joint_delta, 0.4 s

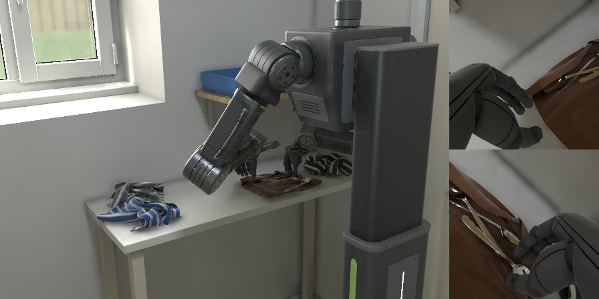R joints -1 20 -32 112 -16 -74 50, 436 -150 840, 6 -6 -100, 98 -20 7, 19, tips 13 24 105, 20 55 105, 5 55 105, -8 34 56, -18 33 50. L joints 18 31 -58 113 0 -60 62, 436 27 872, 10 -23 -97, -98 16 -14, 23, tips 12 -21 104, 18 -57 105, 4 -58 105, -11 -58 102, -24 -59 92. Torso joints 824. Base. Camera -828 902 1420, 82 -50 -29, -53 -85 -3

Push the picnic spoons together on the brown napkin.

R519420510425412473501499t500500500i500499500m500499500r500500499l500500499 L500500500500499500500499t500500500i500500500m500500500r500499500l500500500 B500500500
